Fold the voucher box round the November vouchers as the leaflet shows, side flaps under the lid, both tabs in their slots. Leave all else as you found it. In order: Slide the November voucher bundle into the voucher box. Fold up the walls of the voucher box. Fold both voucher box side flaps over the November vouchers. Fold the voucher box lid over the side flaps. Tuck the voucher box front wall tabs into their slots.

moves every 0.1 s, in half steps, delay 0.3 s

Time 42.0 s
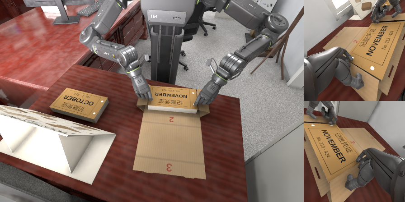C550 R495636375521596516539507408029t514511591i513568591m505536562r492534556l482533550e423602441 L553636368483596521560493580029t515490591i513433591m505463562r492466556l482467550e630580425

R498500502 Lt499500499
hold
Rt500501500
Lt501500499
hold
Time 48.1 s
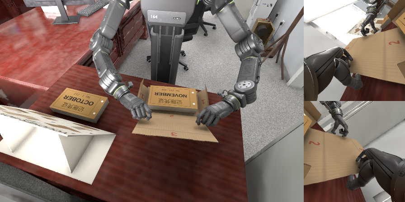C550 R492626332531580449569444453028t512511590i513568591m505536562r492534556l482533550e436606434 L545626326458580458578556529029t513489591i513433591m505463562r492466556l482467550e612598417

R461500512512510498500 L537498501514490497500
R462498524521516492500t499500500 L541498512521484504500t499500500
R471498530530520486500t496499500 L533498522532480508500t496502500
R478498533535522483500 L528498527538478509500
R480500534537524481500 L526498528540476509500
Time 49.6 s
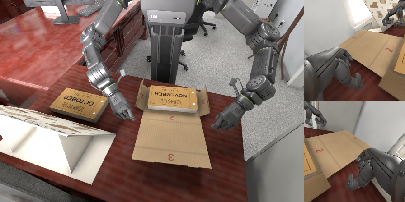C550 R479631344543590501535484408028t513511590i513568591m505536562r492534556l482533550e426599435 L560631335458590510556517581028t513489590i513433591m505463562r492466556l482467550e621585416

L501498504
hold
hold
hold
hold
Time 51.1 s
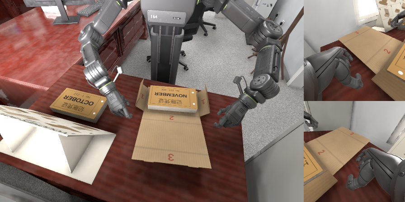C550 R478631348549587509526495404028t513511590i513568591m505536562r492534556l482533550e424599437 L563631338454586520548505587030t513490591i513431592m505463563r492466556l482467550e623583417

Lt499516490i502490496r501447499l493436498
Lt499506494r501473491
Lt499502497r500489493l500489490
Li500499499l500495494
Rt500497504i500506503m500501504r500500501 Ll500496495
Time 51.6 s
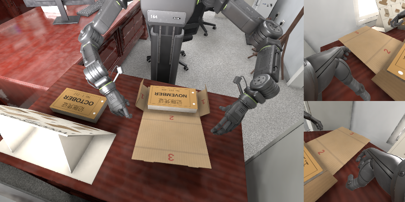C550 R478631348549587509526495404028t513511590i513568591m505536562r492534556l482533550e424599437 L563631338454586520548505587081t513529592i518392591m503393593r489400594l475408583e622583417

Rt501486509i500519505m499509518r499501513l500499503
Rt501474508i503533501m498538533r497521536l499505524
Rt500466498i505532496m498566525r496555538l495533537
Rt499472490m499564507r499574516l492567519
Ri503511496l491563498
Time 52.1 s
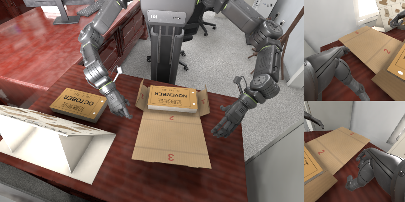C550 R478631348549587509526495404037t514507595i513575595m505538569r491533559l482533551e424599437 L563631338454586520548505587081t512531589i518390589m503389591r489389587l474395570e623583417

Rt499494494i501505498l497539482
Rt499498498r500508495l500513488
R500504500502500500500r500503498l501505494 L498504500
R501538485507500497500 L491538487507500503500
R505570471513498491500 L483570475513500504500
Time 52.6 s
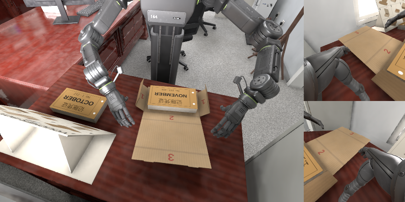C550 R478631348549587509526495404081t513470590i518610590m503610591r490608590l473600576e424599437 L563631338454586520548505587081t512531589i518390589m503389591r489389587l474394569e623583417

R511568471513496491500l500501499 L479568476515502505500
R517542482509496492500 L475542486509504504500
R527514495503494495500 L469514500505506505500
R533500504501494496500 L465498511503506504500
R529494525504496497500 L475494531504504501500
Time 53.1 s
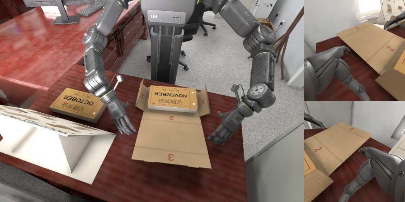C550 R479639344552584514527499404081t512469589i518610590m503611591r490611588l474605570e430601433 L561639335452584526549501587081t512531589i518390589m503389591r489389587l474394569e615588413

R519494547506500497500 L489494551506500501500
R511494565506502499500 L501494569506498499500
R508492574506504497500 L506492574506498501500
R509488568500504490500 L505488570504498509500e551492543
R509486557494504481500 L503486557500496520500i501500501e543498543
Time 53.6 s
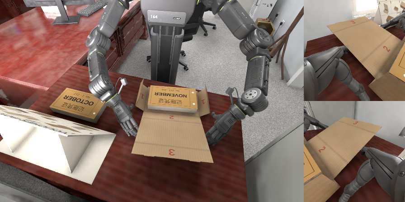C550 R484641347555582519530502405081t512469589i517610590m503611590r490611588l474605570e433602433 L555641338451582530551499586081t512531589i517390589m503389591r489389587l474394569e614590413

R511486537492510479500 L497486537496488523500
R514488520490518481500 L490488522494482522500i502501501
R518490509491524483500i501499500 L484488513493476518500i502502501
R519490504489526486500 L481488510495476515500
R519490502489526488500 L479488508493474516500
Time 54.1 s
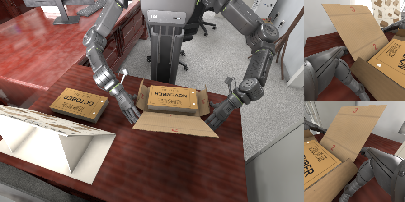C550 R486639359562577515526499403081t512469589i517611590m503611590r490611588l474605569e425607444 L556639350444577529548502588081t512531589i517389589m503389591r489389587l474394569e625588422

R519490502489524488500e504518522 L479490506492474514500
R519490502488524490500 L479490506490476512500t501500500
R519490502486524490500t501500499 L479488506490476512500
R523486502482520489500 L477486508484480513500t501500500
R523484504476516490500 L475482509476486515500i502499499
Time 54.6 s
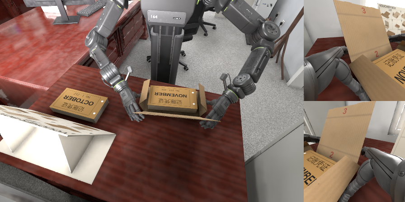C550 R491637359570571498507490401081t512469589i517610590m503611590r490611588l474605569e424611450 L552637352431571514530510595081t512531589i517391590m503389591r489389587l474394569e629589428

R520478506466508494500 L478478512468492514500
R512476510459504500500i502500500 L484474513460498512500
R507474513454502503500 L492472514455500509500i503500501
R505474513452500503500t503500501 L497474515452500507500t504500501
R505476515452498503500t504500501 L501476516452500507500t506500501
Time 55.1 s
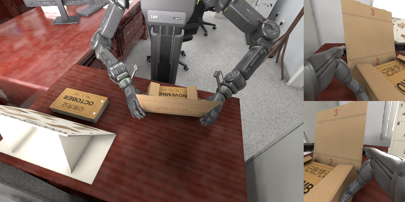C550 R495633359574564478493476403081t512469588i517610589m503611590r490611588l474605569e428618457 L548634352423564496516525596081t512531589i517389589m503389591r489389587l474394569e630590431

R505478515452496503500t505500501 L501480518452502507500i502501502
R509480517454490503500t506500501 L499482518455506509500t507500501i501502501
R511480516455484500500t506500501 L496484521457514510500t507500501
R513484516461476497500t506500501i499500500 L492486520461522510500
R515488513465472497500t507500501 L489488518465530511500
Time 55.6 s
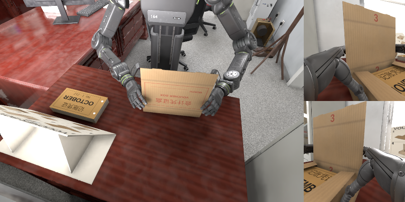C550 R495628361573555459495445417081t510469588i519610589m503611590r490611588l474605569e427619462 L547628354419555478515555582081t510531589i519389590m503389591r489389587l474394569e622612447

R516490511473466497500i500500501 L487492517473534509500t506500501
R516494509481464498500 L485494515481536510500t505500500
R511498506489474498500 L488496512489526506500i500499500
Rt505501501
Lt503500500
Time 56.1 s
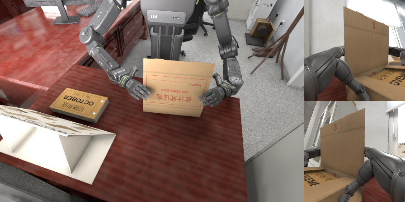C550 R498624364581543459508424435081t512468588i517610589m503611590r490611588l474605569e417606453 L546624357412544479523575561081t514531589i519391590m503389591r489389587l474394569e608623451

Lt502500500i500501500
Rt503501501 Lt501500500
Lt500499501i500501500
R503502507506500501500t502501501 L496504509504502497500
R501510518515498505500i501499500 L502510520515504491500
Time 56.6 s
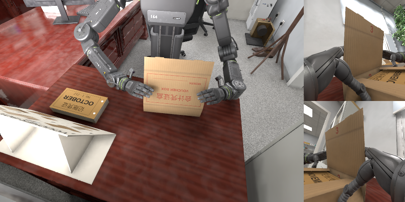C550 R499623365585541468515421440081t515468589i517610590m503611590r490611588l474605569e416600447 L545624359409541488528579555081t515532588i518390590m503389591r489389587l474394569e606623447

R499516527527498511500t502501501 L506516529523504483500t500499501e549474511
R496520531532500516500t501501501 L508520533528502478500i500500501e561464513
R496522531534502520500 L508524533529498472500t499500500e567456509
R498526531536506526500t498500500 L508526531528496468500e570448505
R496528531534506530500t497499499 L510528533524496465500e571440500
